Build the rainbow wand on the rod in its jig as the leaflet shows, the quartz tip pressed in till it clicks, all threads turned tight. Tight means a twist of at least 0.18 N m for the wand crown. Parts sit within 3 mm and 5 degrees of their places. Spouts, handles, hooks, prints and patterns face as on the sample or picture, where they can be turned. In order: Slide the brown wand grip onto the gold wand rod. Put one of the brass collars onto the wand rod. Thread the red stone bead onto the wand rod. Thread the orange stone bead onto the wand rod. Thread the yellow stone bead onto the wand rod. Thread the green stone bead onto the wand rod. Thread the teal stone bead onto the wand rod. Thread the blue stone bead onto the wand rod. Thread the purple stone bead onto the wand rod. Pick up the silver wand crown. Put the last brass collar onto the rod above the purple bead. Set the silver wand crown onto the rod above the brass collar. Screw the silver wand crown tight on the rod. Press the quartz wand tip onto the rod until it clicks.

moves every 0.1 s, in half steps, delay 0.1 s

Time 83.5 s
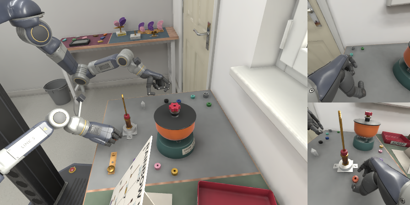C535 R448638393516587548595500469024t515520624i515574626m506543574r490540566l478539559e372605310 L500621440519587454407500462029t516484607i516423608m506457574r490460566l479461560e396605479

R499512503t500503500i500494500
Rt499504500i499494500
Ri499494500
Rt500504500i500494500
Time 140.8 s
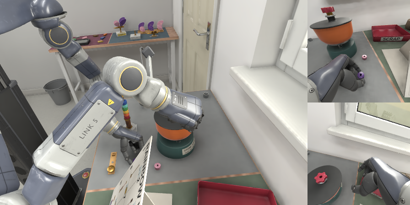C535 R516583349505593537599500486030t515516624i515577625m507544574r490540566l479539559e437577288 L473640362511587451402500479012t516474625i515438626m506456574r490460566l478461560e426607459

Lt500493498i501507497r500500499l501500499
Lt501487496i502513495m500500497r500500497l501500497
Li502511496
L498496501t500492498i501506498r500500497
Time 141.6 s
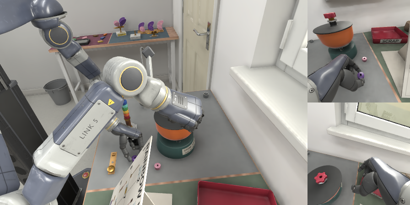C535 R516583349505593537599500486030t515516624i515577625m507544574r490540566l479539559e437577288 L473632363509587451402500482010t515473624i516439625m506456569r490460561l479460555e429606459

L496402522500530500500
L497400524500532500500m500500497l500499498e544466533
L497400524500532500500t501493499m500500497r500499499e551460530
L494402523500532500500r500499499e553456529
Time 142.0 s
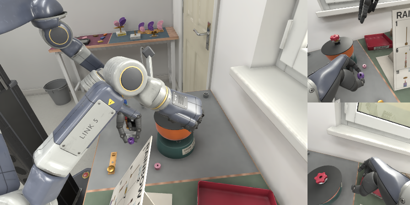C535 R516583349505593537599500486030t515516624i515577625m507544574r490540566l479539559e437577288 L472611368498587450400500504010t515473624i516439625m506456566r490459559l479460553e438599466

L493408531500532500500r500499499e544454536
L490416541498534501500i501507498e528452549
L486430559498534501500t501491498i501508498r500499499l500499499
L482446573500534500500t502489497i502510497m500499499
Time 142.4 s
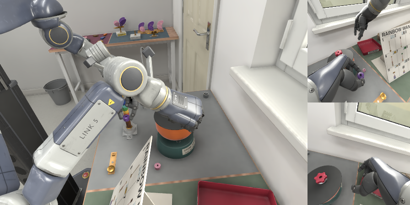C535 R516583349505593537599500486030t515516624i515577625m507544574r490540566l479539559e437577288 L471591376486587452404501529011t515473624i516440625m506456564r490458558l479459552e444589476

L481466584501534502500t502487497i502512497r499499499
L480480592499534503500t502486496i502513495
L480488592498532501500t501485496i502515495m500500499r500499499
L480496583498528501500i502516494
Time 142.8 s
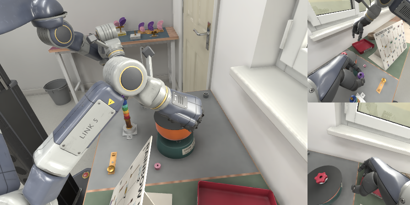C535 R516583349505593537599500486030t515516624i515577625m507544574r490540566l479539559e437577288 L466584395475587457414501551010t516472624i516440626m506455563r490457557l478458551e428587490

L486512555499518503500
L492526524501510502500
L497520506t501487497i502513496l500500499
L498508501t501492498i501508497
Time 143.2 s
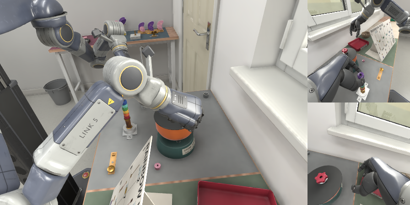C535 R516583349505593537599500486030t515516624i515577625m507544574r490540566l479539559e437577288 L464587406470587460421501561010t516472624i515440625m506455563r490457556l478458551e418590491

Lt501493498i501507498
Lm500500501r500501500l500500501
Lr500501501
L497504499l501500501
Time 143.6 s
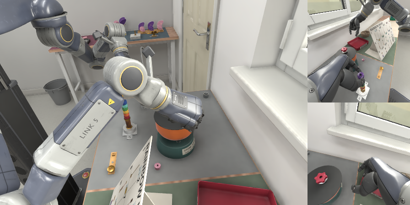C535 R516583349505593537599500486030t515516624i515577625m507544574r490540566l479539559e437577288 L464588406470587460421500561011t516473624i515439626m506455563r490457556l478458551e418590491

L497508499503500501500e500494504
L498510501
L498512501
L499510498
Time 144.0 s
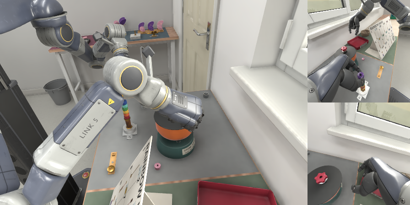C535 R516583349505593537599500486030t515516624i515577625m507544574r490540566l479539559e437577288 L464590406469587461421499561011t516473624i515439626m506455564r490458557l479458552e417590491

L499510498
L497514499
L498516501
L498518501
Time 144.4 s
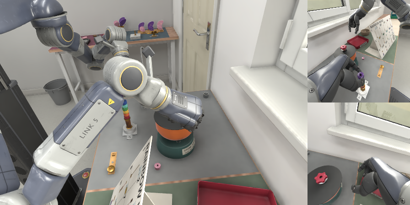C535 R516583349505593537599500486030t515516624i515577625m507544574r490540566l479539559e437577288 L464593406469587461421499561011t516473624i515439626m506455564r490458557l479458552e414592489

L497518499
L497518499
L497516499
L497510499
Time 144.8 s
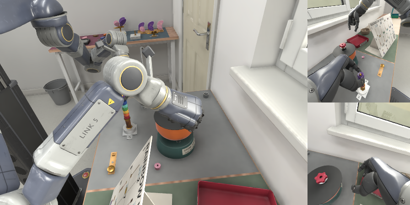C535 R516583349505593537599500486030t515516624i515577625m507544574r490540566l479539559e437577288 L464597406469587461421499561011t516473624i515439626m506455564r490458557l479458552e411594488

hold
L498500501
hold
Lt500495499i501506498
Lt500498500i500502500
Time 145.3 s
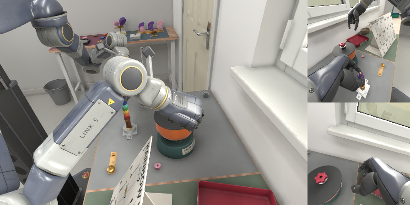C535 R516583349505593537599500486030t515516624i515577625m507544574r490540566l479539559e437577288 L464598406469587461421499561011t516473624i515439626m506455564r490458557l479458552e410594487

Lt500501500i500499500
Lt500502500i500498500
Lt500503500i500497500
Lt500504500i499496500
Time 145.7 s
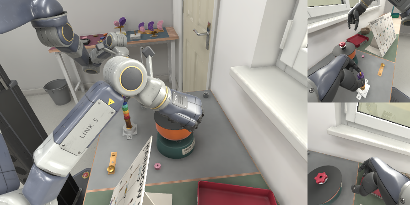C535 R516583349505593537599500486030t515516624i515577625m507544574r490540566l479539559e437577288 L464598406469587461421499561013t515475624i515437626m506455564r490458557l479458552e410594487

Lt500511500i500486500m500499503r500501504l500500502
Lt500509500m500501506l500501503
Lt500505500m500501504
Lm500500505r500500502l501503504
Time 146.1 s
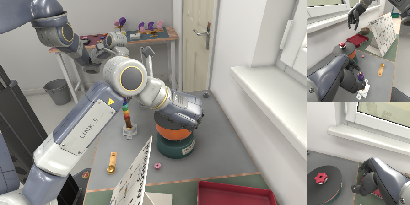C535 R516583349505593537599500486030t515516624i515577625m507544574r490540566l479539559e437577288 L464598406469587461421499561029t515484624i515425626m506455568r490459560l478459554e410594487

Lm500501505r500500502
Ll500501503
Lm500501503r500500502l500500502
Lr500500502
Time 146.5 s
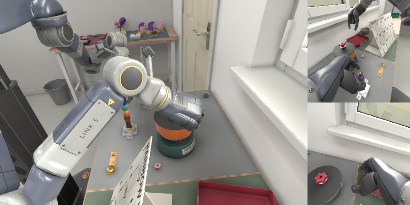C535 R516583349505593537599500486030t515516624i515577625m507544574r490540566l479539559e437577288 L464598406469587461421499561029t515483624i515423626m506457573r490459563l479461558e410594487

L498496501m500500501l500500502
L506476511r500500502
L515456519r500501501
L516450523
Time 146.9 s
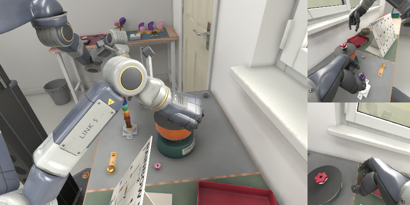C535 R516583349505593537599500486030t515516624i515577625m507544574r490540566l479539559e437577288 L466593408469587461421499561029t515483624i515423626m506457574r490459565l478461560e414592490

L513456520r500501501
L507472510
L501490502
hold
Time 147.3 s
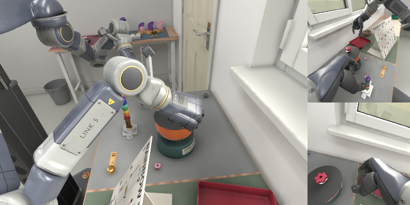C535 R516583349505593537599500486030t515516624i515577625m507544574r490540566l479539559e437577288 L468587411469587461421499561029t515483624i515423626m506457574r490460566l478461560e419588492

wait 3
Lt500503500i500495500m500500504
Lt500512501i503487501m499498520
Lt500520501i505477500m498478542
Lt500523499i506478498m500445545
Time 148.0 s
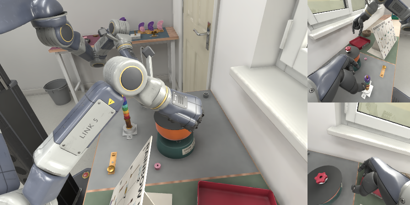C535 R516583349505593537599500486030t515516624i515577625m507544574r490540566l479539559e437577288 L468587411469587461421499561039t515490625i517414627m506457586r490460566l478461560e418588492

Lt500518497i506487498m501446530
Li504493498m502459510
Lt500505499m501481500
Lm500491500
